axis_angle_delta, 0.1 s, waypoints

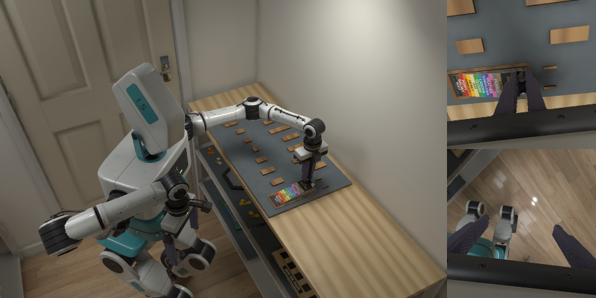R 297 -225 249, 0 0 -100, 0 -100 0, 128. L 546 358 62, 0 0 -100, 64 76 0, 15. Base. Camera 726 -838 1308, -31 67 -68, 92 39 -3

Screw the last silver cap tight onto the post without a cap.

right position: 0.0 -0.1 0.0
left position: 0.0 0.0 0.0; rotation: 0.01 -0.01 -1.00 3.4; gripper: 0.0
base: 0.0 0.0 0.0
